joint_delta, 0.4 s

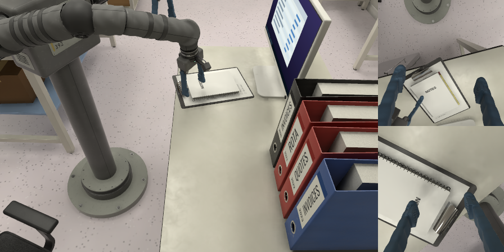R joints 112 -15 -129 59 -62 71 47, 571 163 75, 3 14 -99, -20 -97 -15, 84. L joints 120 58 -91 123 -108 127 -154, 380 250 257, 0 0 -100, -6 100 0, 124. Camera 1002 -607 785, -34 59 -73, 86 51 0

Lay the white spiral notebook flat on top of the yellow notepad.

R610615581712447514595534 L500500500500500500500500
